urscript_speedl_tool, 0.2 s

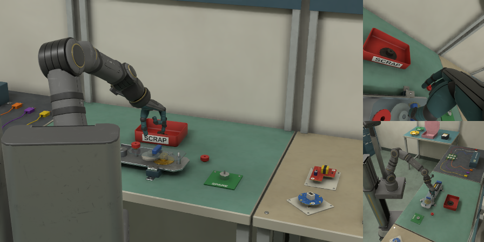R -80 706 1661, -1 100 0, 85 1 53, 31, tips 11 10 104, 13 70 106, 6 37 58. Base. Camera 1664, 0 38 93, 100 0 0

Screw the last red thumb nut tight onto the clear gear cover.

speedl(in_tool([-0.118, 0.200, 0.007, -0.01, -0.01, -0.61]), a=5)
rq_move(152)
set_thumb([0.000, 0.000, 0.000])
set_index([0.000, 0.000, 0.000])
set_middle([0.000, -0.001, 0.011])
set_base([0.000, 0.000, 0.00])
